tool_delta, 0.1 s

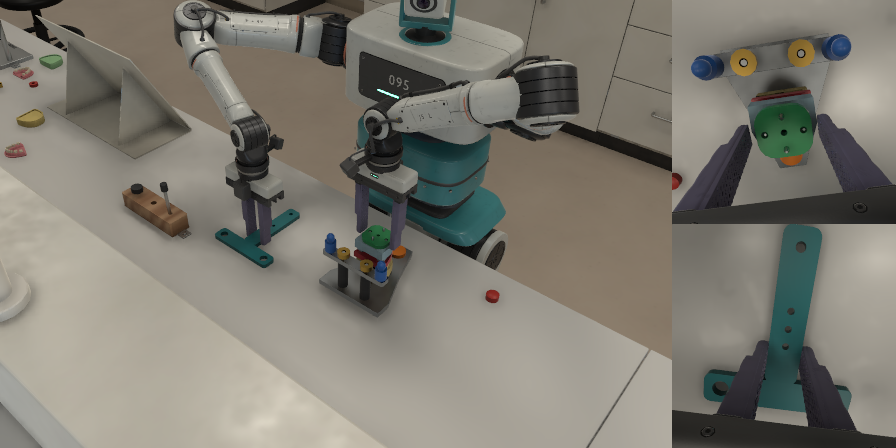R -163 951 1151, 0 100 0, 76 0 -65, 33. L 91 842 1024, 0 100 0, -77 0 64, 71. Base. Camera 966, 1 62 78, 100 -1 0

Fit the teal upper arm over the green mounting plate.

R501502484500500500467 L501499484500500500500
